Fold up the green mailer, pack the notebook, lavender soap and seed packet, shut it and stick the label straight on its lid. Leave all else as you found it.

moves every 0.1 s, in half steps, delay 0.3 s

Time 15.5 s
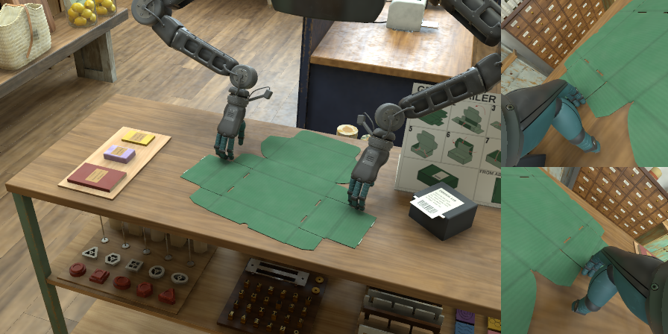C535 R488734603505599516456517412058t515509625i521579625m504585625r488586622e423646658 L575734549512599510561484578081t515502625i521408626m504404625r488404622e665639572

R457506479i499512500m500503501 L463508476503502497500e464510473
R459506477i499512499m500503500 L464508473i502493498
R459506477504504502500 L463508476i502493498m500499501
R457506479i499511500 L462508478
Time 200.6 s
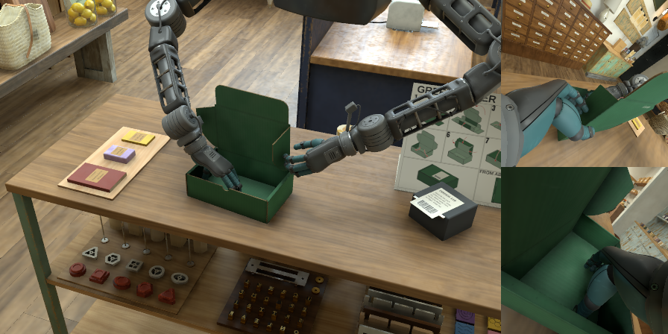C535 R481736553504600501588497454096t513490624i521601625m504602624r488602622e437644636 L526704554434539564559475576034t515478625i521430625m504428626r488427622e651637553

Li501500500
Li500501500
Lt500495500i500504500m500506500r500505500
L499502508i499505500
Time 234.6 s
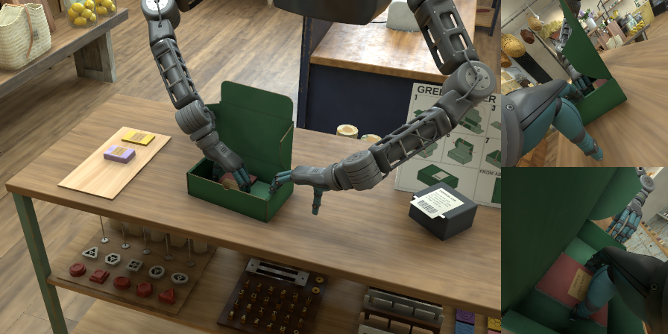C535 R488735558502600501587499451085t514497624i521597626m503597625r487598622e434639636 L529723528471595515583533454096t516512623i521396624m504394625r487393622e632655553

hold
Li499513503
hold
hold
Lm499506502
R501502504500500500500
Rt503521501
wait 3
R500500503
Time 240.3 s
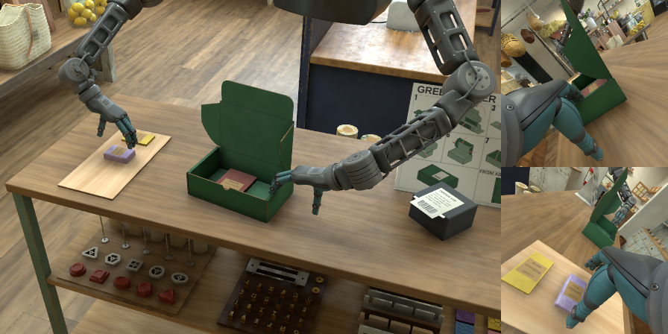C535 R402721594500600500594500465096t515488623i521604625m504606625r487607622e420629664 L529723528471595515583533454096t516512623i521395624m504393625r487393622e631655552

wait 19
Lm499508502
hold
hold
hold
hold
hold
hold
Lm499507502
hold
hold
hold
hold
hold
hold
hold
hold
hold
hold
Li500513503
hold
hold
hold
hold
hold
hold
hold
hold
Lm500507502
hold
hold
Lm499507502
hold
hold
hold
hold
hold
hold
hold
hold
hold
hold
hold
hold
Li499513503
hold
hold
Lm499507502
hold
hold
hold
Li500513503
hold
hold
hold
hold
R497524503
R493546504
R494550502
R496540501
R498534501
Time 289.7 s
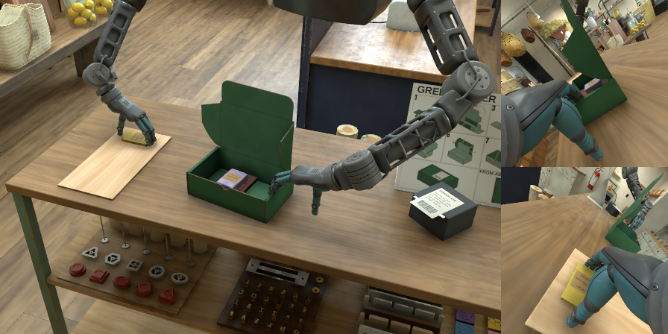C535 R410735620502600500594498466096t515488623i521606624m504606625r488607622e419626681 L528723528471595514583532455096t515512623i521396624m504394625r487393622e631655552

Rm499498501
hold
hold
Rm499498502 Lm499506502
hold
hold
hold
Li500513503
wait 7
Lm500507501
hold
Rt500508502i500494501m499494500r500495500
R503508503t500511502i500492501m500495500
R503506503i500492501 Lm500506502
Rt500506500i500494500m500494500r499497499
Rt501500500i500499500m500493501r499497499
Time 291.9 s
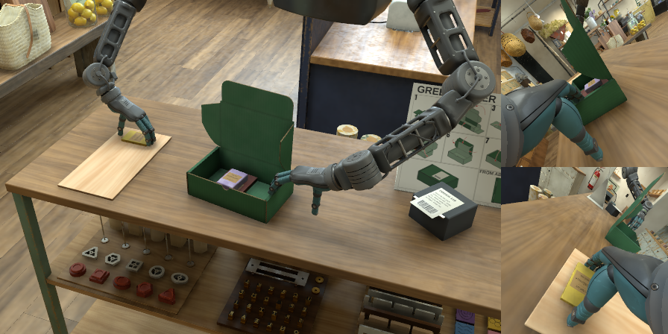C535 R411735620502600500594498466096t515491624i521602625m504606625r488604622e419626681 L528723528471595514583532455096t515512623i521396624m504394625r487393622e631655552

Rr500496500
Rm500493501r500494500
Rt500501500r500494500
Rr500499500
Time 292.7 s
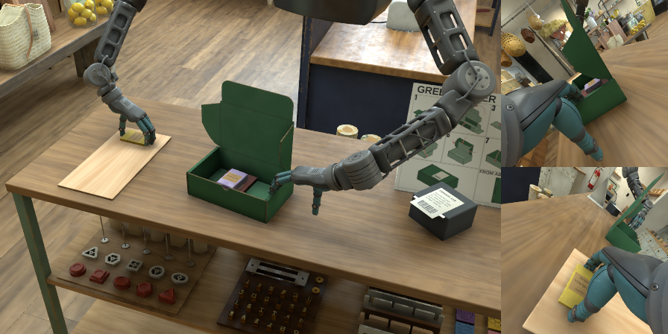C535 R411735619502600500594498466091t516494624i521598625m505603624r487597621e419626681 L529723528471595514583532455096t515512623i521396624m504394625r487393622e631655552

Rt500518502i499490502m500494502r500497501
Rt500525501i499486501m500492501r500496501
Rt500523501m500491501r501495501
Rt500521501i500485501m500490501r501496500
R500502506m500493501
R500476506m500494501
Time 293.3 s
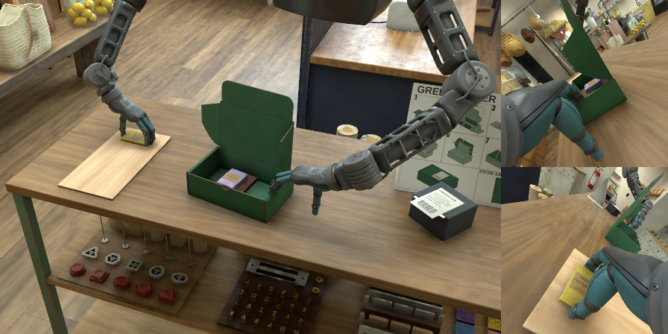C535 R411735619502600500594498466086t516499624i521598625m504601625r487597622e419626681 L529723528471595514583532455096t515512623i521396624m504394625r487393622e631655552

R500444506t500521501m500496501r500495501
R504428499
R513432491 Lm501506502
R530448476502502499500
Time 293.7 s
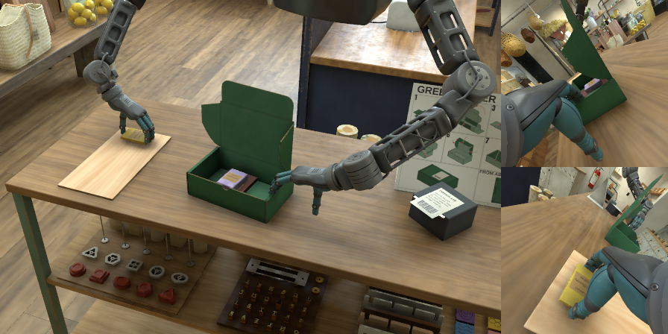C535 R411731620501600500594499466084t515498625i521597625m504598625r488597621e418625682 L529723528471595514583532455096t515512623i521396624m504393625r487393622e631655552

R544464462502504499500
R559480449502506499500
R571490438503506497500e495498467
R577496433503506497500
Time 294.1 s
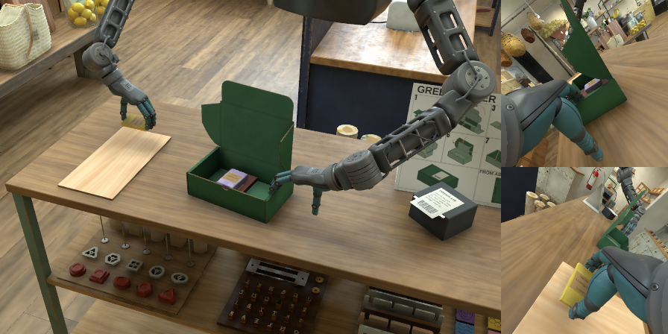C535 R415718616500600501594500465084t515498625i521597625m504598626r487595622e418618688 L528723528471595514583532455096t515512623i521396624m504393625r487393622e631655552

R577496430502506499500 Lm500507502
R578496432502506499500
R577494430503504497500
R577496430503506497500
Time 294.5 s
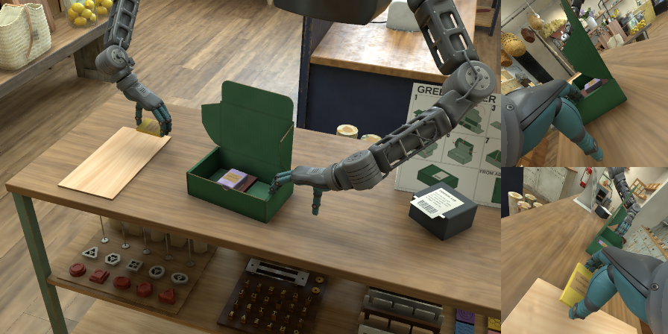C535 R430715602501600503592500461084t515498625i521597625m504598626r487595622e417618682 L529723528471595514583532455096t515512623i521396624m505393625r487393622e631655552

R578496432502506499500
R578496432502506499500
R577496430502506499500e512504426
R577496430502506499500 Lm500507502
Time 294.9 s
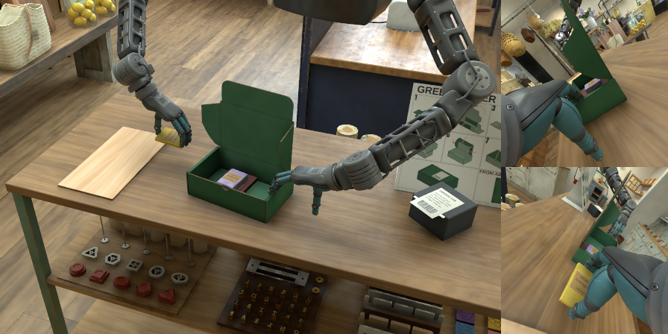C535 R447714586503600505590500456084t515498625i521597625m504598626r487595622e417620670 L529723528471595514583532455096t515512623i521396624m504393625r487393622e631655552

R577498433502506499500
R578502437502506499500
R580508443502504499500
R581524459
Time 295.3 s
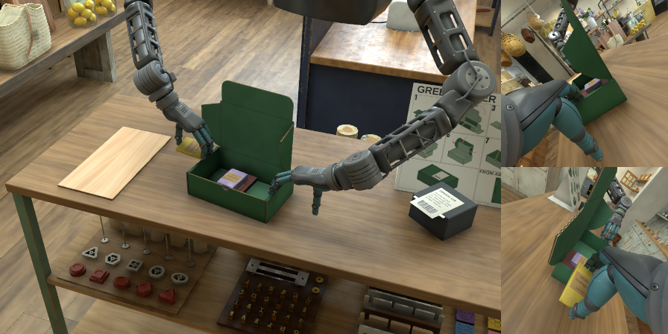C535 R463713571504600507588500453084t515499625i521597625m504598626r487595622e419621655 L529723528471595514583532455096t515512623i521396624m504393625r487393622e631655552

R578542477500502500500
R563548490 Lm499507501
R544546499
R524544503497500500500
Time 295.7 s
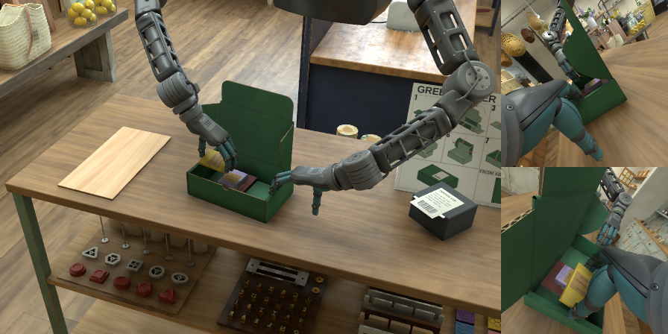C535 R481716560504600508587500450084t515499625i521597625m504598626r487595622e426624640 L529723528471595514583532455096t515512623i521396624m504393625r487393622e631655552

R510540505
R502526506498500501500 Lm500506502
hold
hold
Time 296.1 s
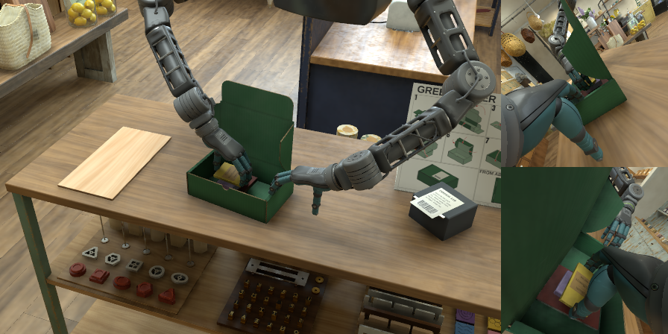C535 R489726559505600507587500450084t515498625i521597625m504598626r487596622e431630634 L529723528471595514583532455096t515512623i521396624m504394625r487393622e631655552

R501502504
hold
R500502503
hold
R501502504500500500500
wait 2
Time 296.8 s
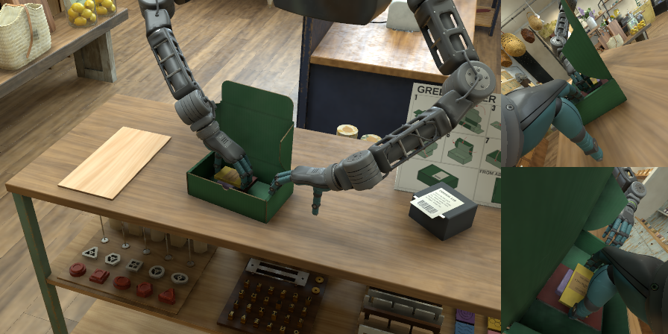C535 R489727559504600506587500450084t516498625i521597625m504598626r487597622e431631633 L529723528471595514583532455096t515512623i521396624m504393625r487393622e631655552

hold
hold
Ri500485502m500498500r500496500 Lm501507502
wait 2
Rt500519501i500487502
Rt500508501i500495501m500499500r500498500
Rt500499500i500501500m500501500r500501500
Rt500497500i500503500m500503500r500503500
Rt500496500m500505500r500505500 Lm500507502
Rt500492499i500507499m500507500r500507500
Rr500506500
Rr500505500
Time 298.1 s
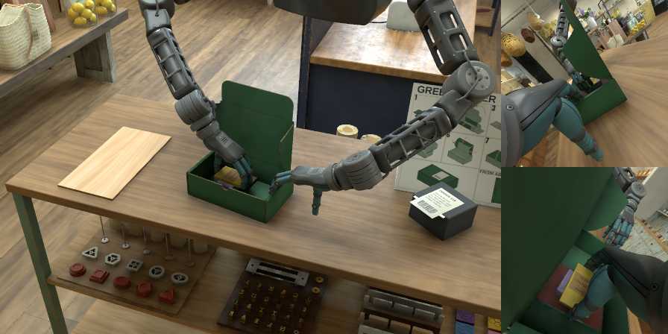C535 R489727559504600506586500450089t516496624i521599625m504599626r487598621e431631634 L529723528471595514583532455096t515512623i521396624m504394625r487393622e631655552

hold
hold
Rt499500500
hold
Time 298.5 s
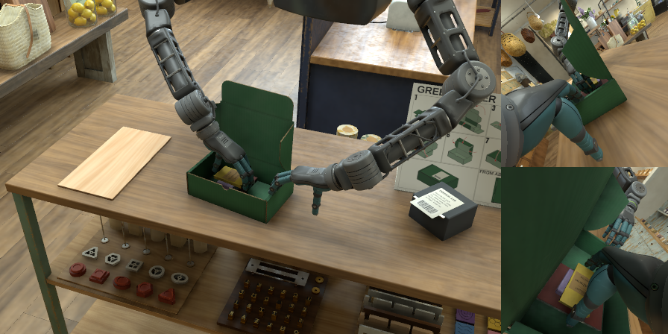C535 R489727559504600506586500450096t516488623i522606624m504606626r487606621e431631634 L529723528471595514583532455096t515512623i521396624m504394625r487393622e631655552

hold
Lm499507502
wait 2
R500498503
R494476500
R485450495
R479432492 Li501513503m500507501
R481428493
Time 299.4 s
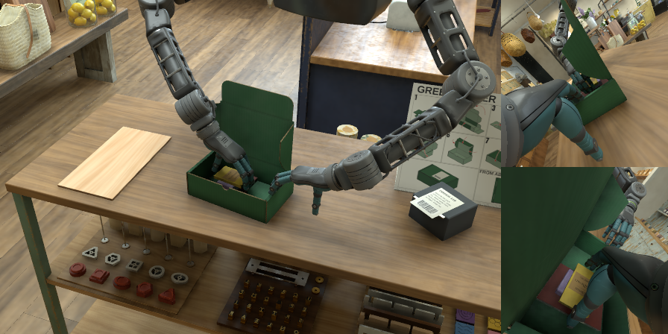C535 R489727559504600506587500450096t515488623i522606624m504606626r487607621e431631634 L529723528471595514583532455096t515512623i521396624m504393625r487393622e631655552

R489450496
R496482501 Lm501506502
hold
hold
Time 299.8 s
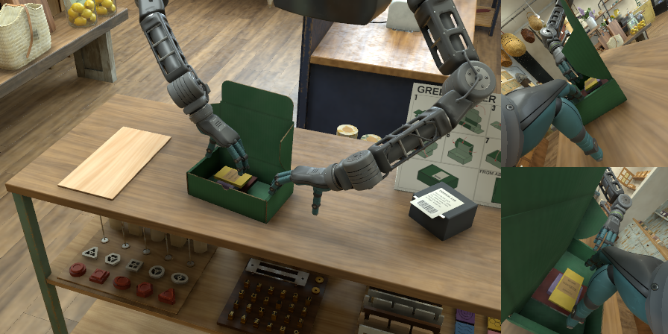C535 R485712557504600506586500450096t515488623i522606624m504606626r487607621e428623636 L529723528471595514583532455096t515512623i521396624m504394625r487393622e631655552

R475498511506512492500t500503501i500497501m500497500r501496500
R450494522510526484500t500511501i499488501m500488500r501488500
R436494530510532481500t500511501r500488500 Lm500507502
R438494530511530479500t500513500i500488500m500489500r500488500
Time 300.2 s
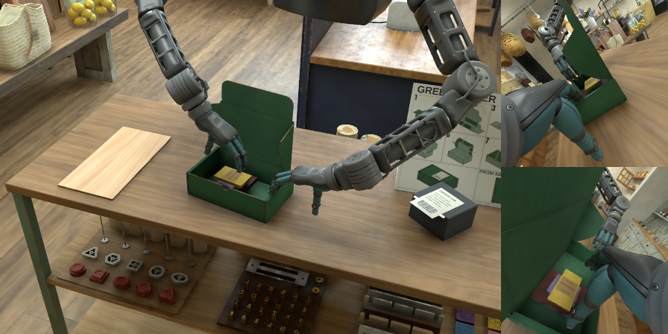C535 R484711557505600507586499449096t515488623i522606624m504606626r487607621e427622636 L529723528471595514583532455096t515512623i521396624m504393625r487393622e631655552

R439494527511530479500t500511500i500489500m500489500r500488500 Li500513503
R439492527511530479500t500512500i500488500m500488500r500488500
R440494529511530479500t500513500i500488500m500488500r500488500
R440494529510532481500t500512500i500489500m500488500r500488500 Lm499507502
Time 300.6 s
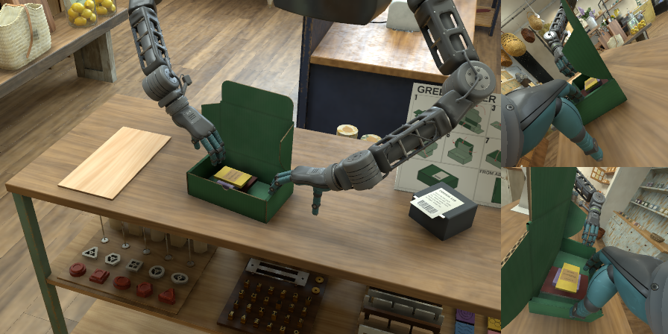C535 R471710562521597512572493431076t515502624i521592625m504593626r488593622e422623647 L529723528471595514583532455096t515512623i521396624m504393625r487393622e631655552

R444494530510532481500t500510500i500494500m500489500r500489500
R450494531511530479500t500502500i500495500m500494500r500495500
R460496533511530479500t500502500i500496500m500496500r500497500 Li500513503
R466498535511530479500t500499500i500499500m500499500 Lm500507501
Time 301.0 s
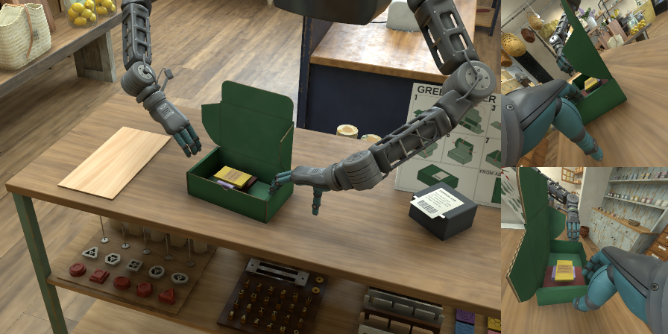C535 R459707568538592512552490415046t515516624i521577626m504578626r488577622e419624658 L529723528471595514583532455096t515512623i521396624m504393625r487393622e631655552

R476498537511530479500t501508499i500496499m500497499
R486498539510530481500t500503500i500499500m500499500
R494500542510530481500t500508499i500495499m500497499
R501500544511530479500t499499500i500501500m500501500 Lm500507502
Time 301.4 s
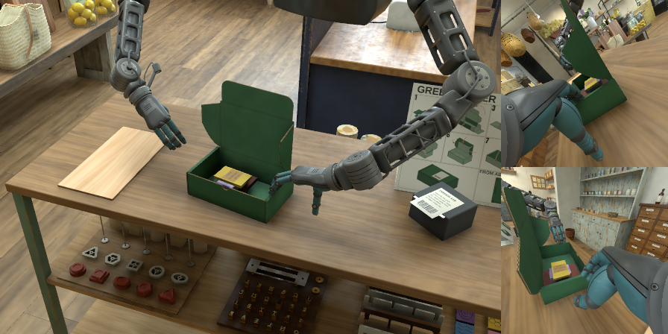C535 R450706574554584509530491405039t515519624i521573626m504573626r488573622e418625668 L529723528471595514583532455096t515512623i521396624m504394625r487393622e631655552

R507500544511532479500i500501500
R513500545511532479500
R514502546511530479500
R514500546510530481500
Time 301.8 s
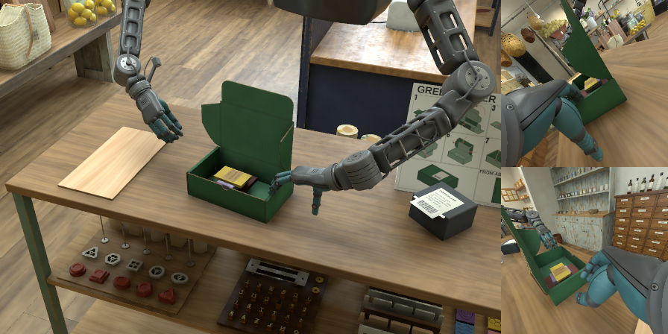C535 R450705582567574502507497400032t515524624i521571625m504571625r488573622e418623679 L529723528471595514583532455096t515512623i521396624m504394625r487393622e631655552

R512500548510530481500
R514502549511530479500
R521502551508526482500
R527500559507520486500
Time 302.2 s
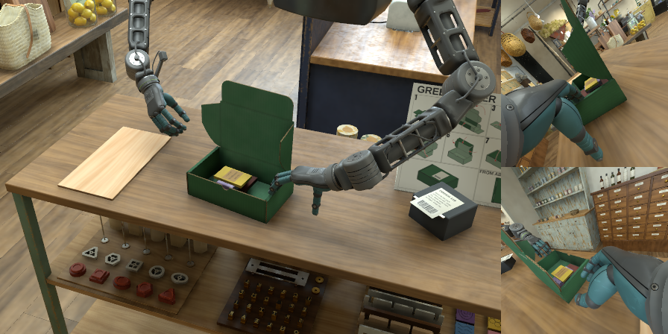C535 R453704591576564490483505402035t515522624i521572625m504572625r488573622e419621691 L529723528471595514583532455096t515512623i521396624m504394625r487393622e631655552

R542500572505512490500
R550502578
R535502552502502499500
R511500519
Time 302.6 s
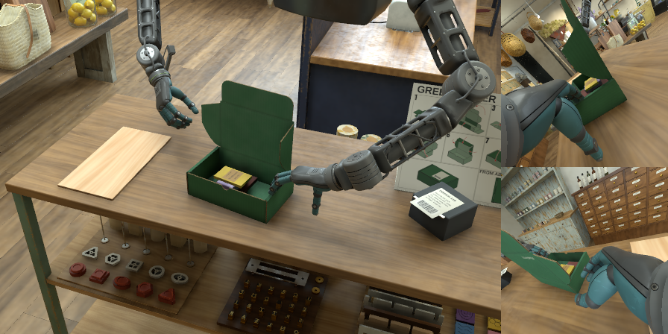C535 R458704602581556480467514407035t515522624i521572625m504572625r488573622e421618702 L529723528471595514583532455096t515512623i521396624m504394625r487393622e631655552

R503500503 Lm501507502
R501502502500498500500
hold
R500500503
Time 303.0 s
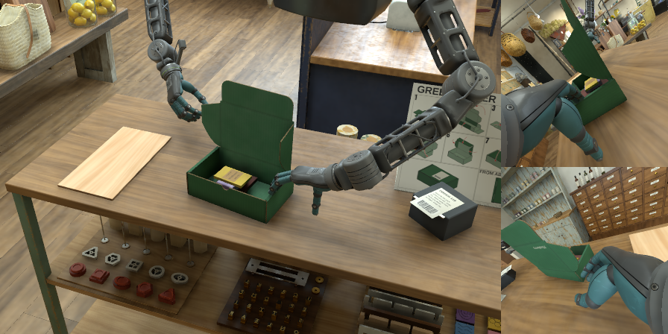C535 R463704611581555479465515407035t515522624i521572625m504572625r488573622e424614709 L529723528471595514583532455096t515512623i521396624m504394625r487393622e631655552

hold
hold
R522500483503500492500
R541500464510500484500
R533500455510502481500
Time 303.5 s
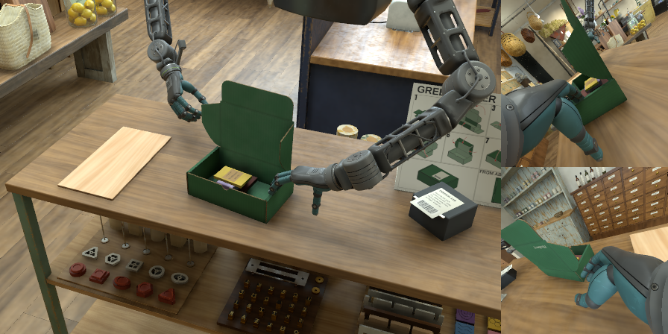C535 R464704611581555480466515407035t515522624i521572625m504572625r488573622e424614709 L529723528471595514583532455096t515512623i521396624m504393625r487393622e631655552

R513500457510502484500
R503500458506502489500
R500500455
R502502453500500497500 Lm500507502
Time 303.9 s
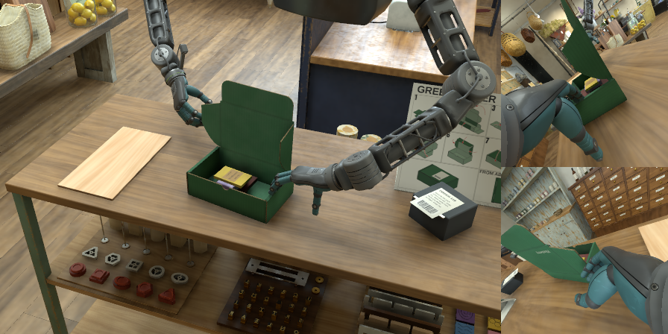C535 R470704603587547482468524409035t515522624i521572625m504572625r488573622e422618703 L529723528471595514583532455096t515512623i521396624m504393625r487393622e631655552

R505502454499500498500
R510500454496500495500
R516502457495502491500
R525502462495502494500
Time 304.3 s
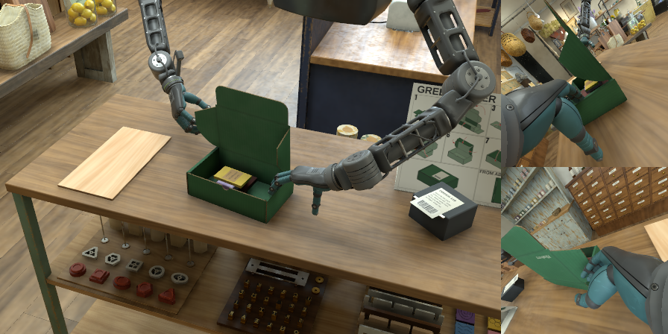C535 R470704593588543482468527409034t515522624i521571625m504572625r488573622e420622695 L528723528471595514583532455096t515512623i521396624m504393625r487393622e631655552

R537502470497502497500i501502501
R547502475497504500500i501504501 Lm500507502
R552502481497504500500
R538500488i501506501
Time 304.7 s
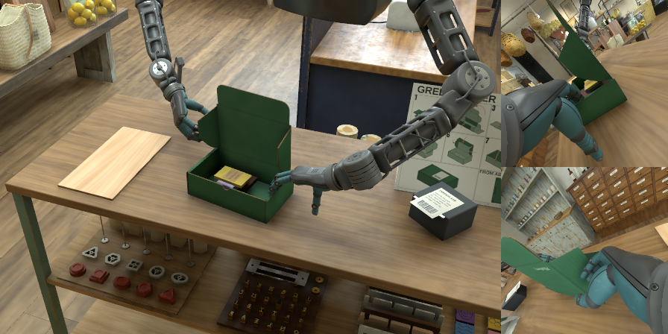C535 R473704584590539480468526409033t515522624i520568624m504572625r488573622e420627689 L528723528471595514583532455096t515512623i521396624m504394625r487393622e631655552

Ri501504501
R504502505
Ri500501500
Rt500504500i500494499m500496500r500495500
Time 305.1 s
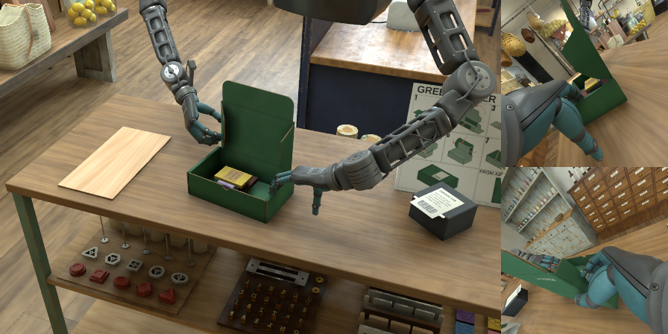C535 R480703580589539477466525409036t515522624i521573626m504572625r488573622e421631685 L529723528471595514583532455096t515512623i521396624m504394625r487393622e631655552

R505502503i499493499
R511502504m500495500r500495500
R512504505t500499500i499494500m500495500r500495500 Lm499507502
R512504505i500499500r500495500
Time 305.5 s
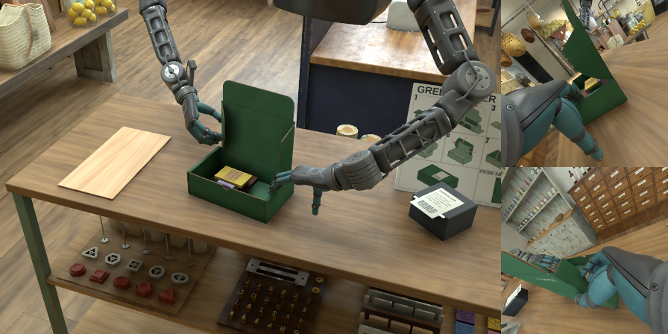C535 R480704580589539477466525409034t515523624i522574626m504570625r488570622e421631685 L529723528471595514583532455096t515512623i521396624m504394625r487393622e631655552

R512504505t501505499i500497499m500499499r500497500
R512502505500500500500t501508499i500498499
R512502505t501507499
R511504504
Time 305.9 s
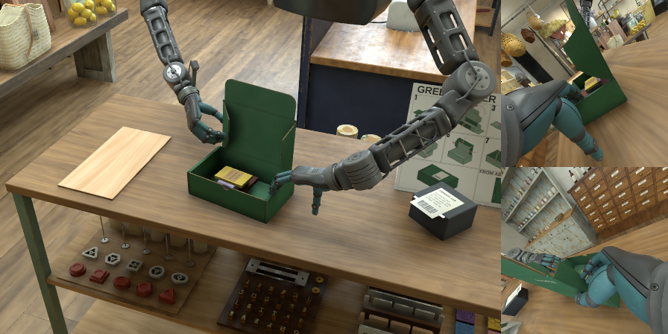C535 R482704580589539477466525409029t515523624i521569626m504566625r488564622e421631685 L529723528471595514583532455096t515512623i521396624m504394625r487393622e631655552

R513504502
R513504502m500500501 Lm500507501
R512502505
R512502505
